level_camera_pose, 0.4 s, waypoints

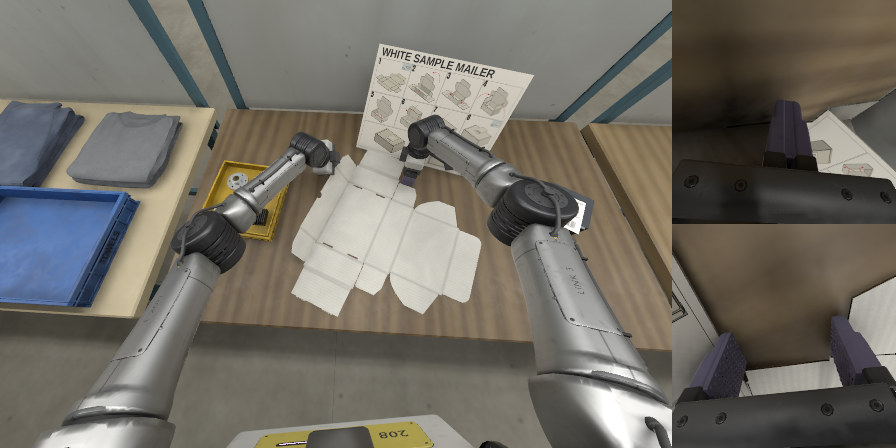R 255 631 476, 5 100 -2, -34 0 -94, 79. L -9 605 491, 38 83 41, 1 -44 90, 0. Base. Head -4 66. Camera 645, 0 91 41, 100 0 0
R564658369505600498466500406079 L498651373538583541501456590000 B500500500 E500500

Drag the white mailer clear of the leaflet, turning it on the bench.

hold
